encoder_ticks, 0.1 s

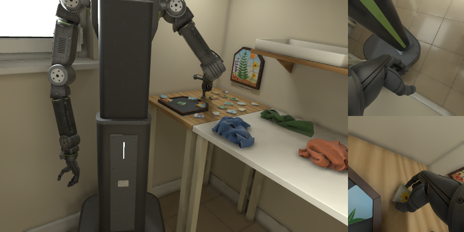R joints -23 37 17 93 37 -43 6, 369 -493 828, 0 0 -100, 96 -27 0, 28, tips 13 11 104, 13 65 105, 5 38 53, -8 35 47, -18 35 43. L joints -6 15 -105 27 -21 -13 35, -64 266 530, -8 60 -80, 6 80 60, 40, tips 13 -13 104, 18 -66 105, 3 -66 106, -10 -66 102, -23 -68 92. Torso joints 853. Base. Camera -1234 24 1335, 91 -19 -37, -18 -98 8
1783,2465,2239,3104,2464,1562,2117,28,13,11,104,13,65,105,5,38,53,-8,35,47,-18,35,43,1974,2221,854,2351,1811,1904,2444,40,13,-13,104,18,-66,105,3,-66,106,-10,-66,102,-23,-68,92,853,0,0,2048

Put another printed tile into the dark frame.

1762,2562,2187,3064,2661,1629,1949,13,13,20,103,13,56,104,5,38,53,-9,36,47,-18,34,43,1974,2221,855,2351,1811,1904,2444,40,13,-13,104,18,-66,105,3,-66,106,-10,-66,102,-23,-67,92,853,0,0,2048
